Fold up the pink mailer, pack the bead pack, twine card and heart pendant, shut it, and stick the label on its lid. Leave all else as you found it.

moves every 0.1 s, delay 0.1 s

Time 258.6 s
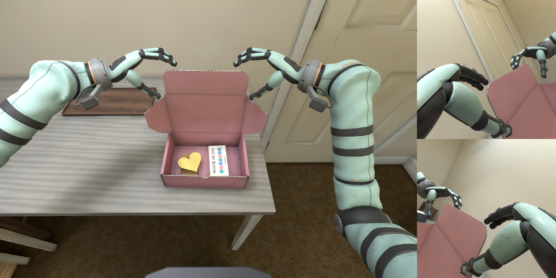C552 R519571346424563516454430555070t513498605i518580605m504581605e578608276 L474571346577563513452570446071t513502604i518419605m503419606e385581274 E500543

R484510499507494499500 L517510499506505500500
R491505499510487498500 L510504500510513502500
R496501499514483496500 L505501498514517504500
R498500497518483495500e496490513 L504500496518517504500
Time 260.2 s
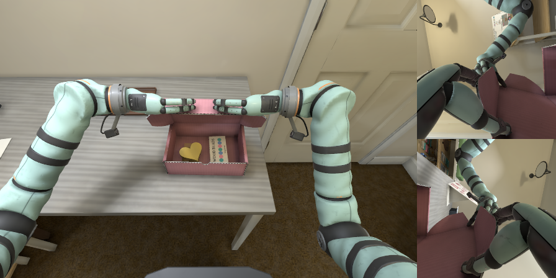C552 R511583336439544566421464450069t513499605i517580605m504581605e570616267 L481583336563544564422536552068t512501605i517421606m503419606e401604269 E500543

R499509496525506495500e500512478 L503509496525494504500t497502499
R498508497522506496500i502501500e498512478 L503509497522493503500
R498506499516505497500e501508484 L502507499516495502500i502498499
R499502499e501503493 L501502499507498501500t499500499
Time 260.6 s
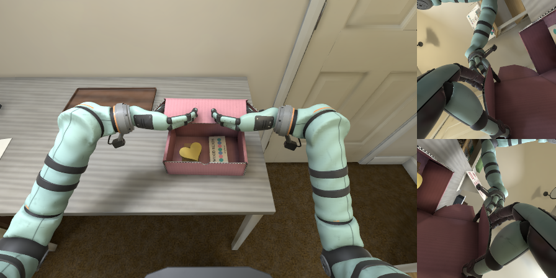C552 R511586336448523582415485450071t512497604i517580605m504581605e570621259 L481586336555522580417515553071t510503604i517420606m503419606e406613260 E500543

R499500500502501499500t497500500i503502500e500500499 L501500500i503498499
R499499500 Lt501500500
Li502498500
L500499499t501499501
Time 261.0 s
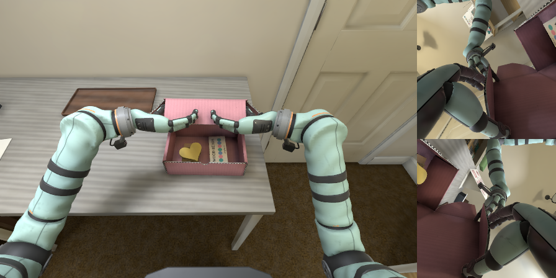C552 R511586336448521583414486450072t512497604i518581605m504581605e570621258 L481586336555521581416514553072t511504604i518419605m503419606e407614260 E500543

R500497500495498500500t498500500 L500497499495501500500t501499501
R500493500486496502500 L499493500487504499500t501498501
R501490501479494503500 L499490502480506498500t502498500
R501488502476493503500t498502500i501500500 L498488502477507497500
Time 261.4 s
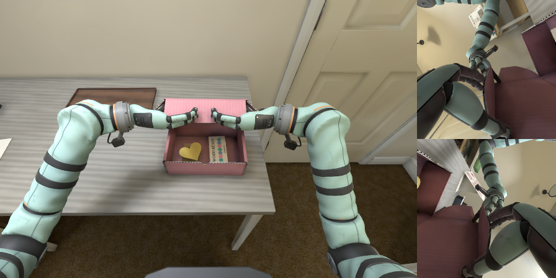C552 R511585336444531577417477449073t511496604i519582605m504581605e573619261 L481585336558531575419523554072t512503605i519418605m503419606e405611263 E500543

R502488503476494504500t499502501e514481525 L498488502476506496500i500501500
R502488504476495505500t500502501e509483522 L499489503475505496500
R501488505475496506500t501502501i500499500e507484519 L499489505475504495500
R501489506475497507500t502501500i499499500m500499500 L499489506475502493500t500501500i499501500
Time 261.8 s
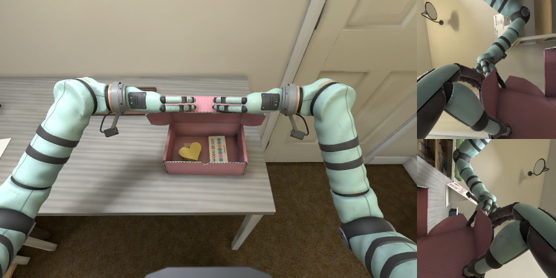C552 R511581337435552555424453456072t510497605i519582605m504581605e580611271 L481581337567552553425547547070t513502604i519418605m503419606e400601271 E500543

R502489506476499507500t501500500 L499489507475501493500t500503500i499499500m500498500
R504489507476501506500t501499500i499501500m499500500 L497489507476500495500
R510489507478505502500t501498500m500502500 L490488507478495499500
R520487506481511495500t501498499i500502500 L481487507481489506500
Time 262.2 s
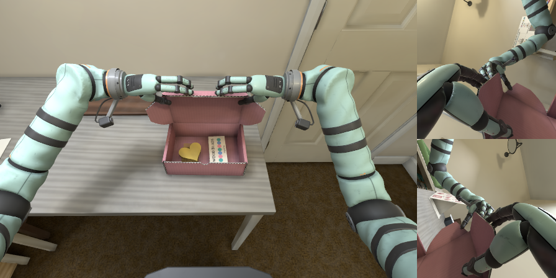C552 R513577339430563533429433478071t512498605i518582605m503581605e583605277 L479577340572563531430568525074t513504604i518417605m503418606e399594277 E500543

R524487505484513490500i500501500 L477487506484488510500
R522488504487511490500t500499500 L479488505487489510500
R515491503491508494500t500499500 L485491503492492507500
R507496501 L493495501497496503500
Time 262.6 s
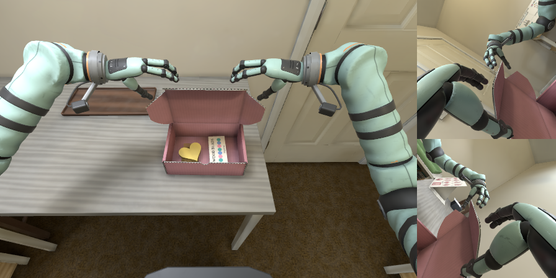C552 R522573342444578527420440506075t512496604i518583605m504583605e594595280 L470573343558578526420560497075t513505604i518417605m503417606e390582278 E500543

L499498500499499501500
hold
hold
R500498499500500499500
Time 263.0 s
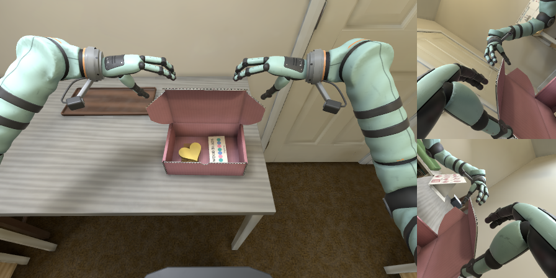C552 R523572342445579527420441508075t512496604i518583605m504583605e596593280 L469572343556579525419559494075t513505604i518417605m503417606e388579277 E500543

hold
L501499498
hold
hold
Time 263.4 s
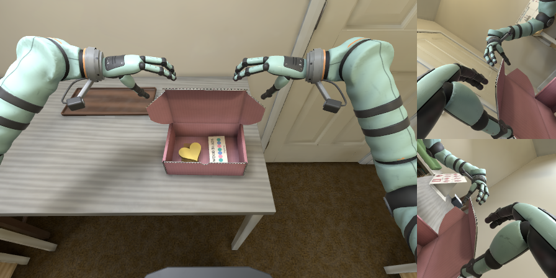C552 R523572342446580527419442508075t512496604i518583605m504583605e596592280 L469573343556579525419559494075t513505604i518417605m503417606e388579278 E500543

hold
R506501497508495498500t500506500i500494500m500494500 L494501498508505502500t500493500i500507500m500505499
R513503495516489495500t500512500i500488500m500488500 L487503496517510505500t500488500i500512500m500511500
R518504494521486494500t500512500i500488500m500488500 L482504494522513506500t500487500i500513500m500512500
R521505494525485493500t500511500i500488500m500488500e500504496 L479504494524515507500t500488500i500512500m500512500
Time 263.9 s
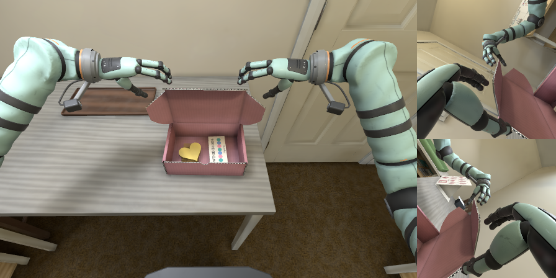C552 R527573342446577534416446490058t512503605i518575605m504574605e597593278 L465574342555577533417554512058t513496604i518426605m503425605e388582276 E500543

R521505495526484492500t500512500i500488500m500488500e500503497 L479505495525516508500t500488500i500512500m500512500
R521506495526483491500t500512500i500489500m500489500e502500498 L479506495526517508500t500496500i500505500m500506500
R521506495525483491500t501506500i500497500m500499500 L478506495526517508500t500493499i500504499m500502499
R521506495525484492500t500499500i500499500m500499500 L478507495526516507500t499500500i500502500m500502500
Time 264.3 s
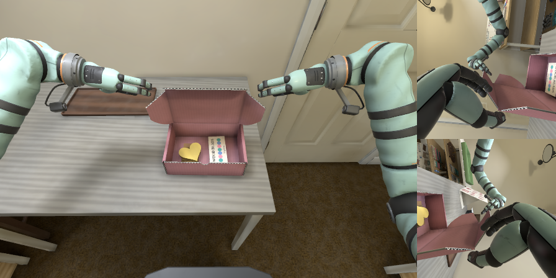C552 R535576340445568548418464456034t512515605i518562605m504562605e598595277 L457576341556568546419536546036t513486605i518437605m503437605e387584274 E500543

R518510495525484492500t500502500i500498500m500498500 L483510494525515507500t500497500i500504500m500505500
R512514495523486493500t500506499i500494499 L489514495523514507500t500497500
R498519498514491495500t500502500i500498500m500499500 L502519499514509505500t500496500i500504500m500505500
R485522502t500504500i500496500m500495500 L515522502505503502500t500496500i500504500m500505500
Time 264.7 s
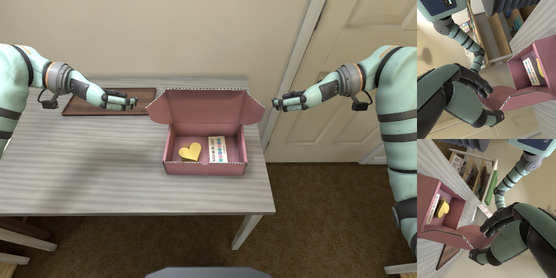C552 R543582339438553558430498428026t513520604i518558605m504559605e598597274 L449582340563553557432502573028t513482604i518441605m503441605e388588272 E500543

R483518507501499499500t500503500 L518518506t500496500i500504500
R485513509500500500500t500501500i500499500m499500500 L515513508t500496500
R487510509t501511497i500493498m500497499 L513509509t500499500i500501500
R489508508t500501500i500498500m500498500 L511507508t500492498i500505499m500503499
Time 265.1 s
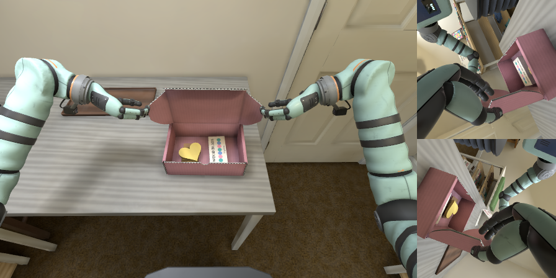C552 R536589342438553558432500427021t513522604i518555605m504556605e593600275 L456589342563553557433500574021t513478604i518445605m503445605e393592273 E500543

R494503505t500503500i500497500m500496500 L507504504t500496500i500504500m500505500
Ri500498501m500496500
Rt500502500i500497500m500496500 Lt500499501i500503501m500504501
R500499498t500503500i500496500m500496500 Lt500497500i500504500m500505500
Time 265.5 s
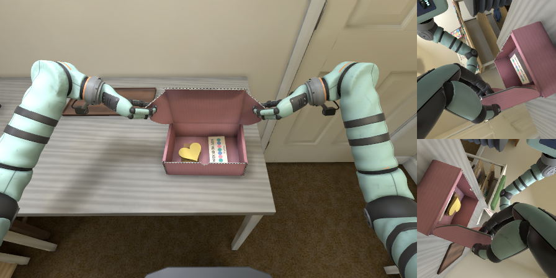C552 R533592345438553558432500427012t513526604i518551605m504552605e590601277 L459592345563553557433501574012t513474604i518449605m503449605e395593275 E500543

Ri500496500m500496500 Lt500496500i500505500m500505500
Rt500503500i500496500m500496500 Lt500496500i500505500m500506500
Rt500503500i500495500m500495500 Lt500496500i500505500m500506500
Ri500495500m500495500 Lt500496500i500505500m500501499
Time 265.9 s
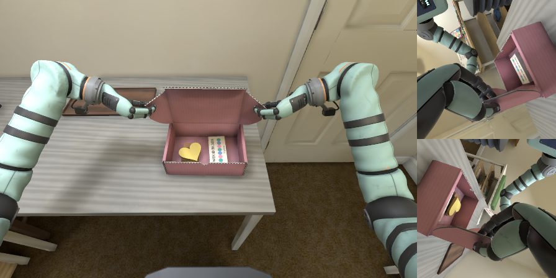C552 R533592345438553558432500427005t513530604i518547605m504547605e590601277 L459592345563553557433500574003t513470604i518454606m503454606e395593275 E500543

Rt499503501i500496500m500495500 Lt501491497i500506497m500504497
Rt500503499i500497499m500499499 Lt502482492i499510494m501507495
Rt501514495i499492496m500496497 Lt503475487i498515491m501510494
Rt503523489i498487493m500493495 Lt503476488m501510495
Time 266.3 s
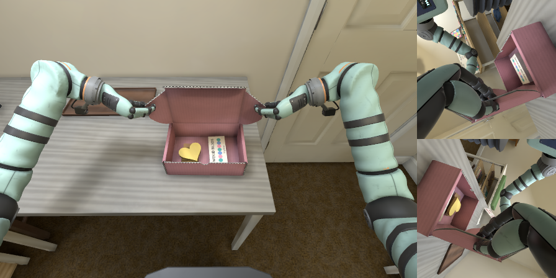C552 R533592345438553558432500427001t513530605i518543605m503545606e590601277 L459592345563553557433500574000t513468604i518458605m503455605e395593275 E500543

Rt503524488i498485492m501491495 Li498514493
Rt503524488i497485492m501490495
hold
hold
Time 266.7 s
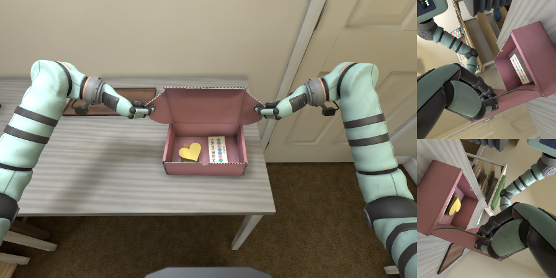C552 R533592345438553558432500427000t513533604i519542605m504545605e590601277 L459592345563553557433500574000t513467604i519458604m505455605e396593275 E500543

Rt504523488
R501498499
R502497499 L499498500
hold
hold
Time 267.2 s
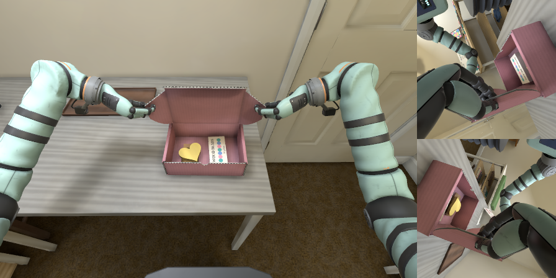C552 R533592345438553558432500427000t512533603i518542605m503545605e590601277 L459592345563553557433501574000t513467604i519458604m505455605e396593275 E500543

hold
R495499493500507500500e494511493 L505499493500493500500
R489500488500514500500e490520485 L510500488500486501500
R486499487500517500500e489521483 L513500486500484501500t504477489m499510495
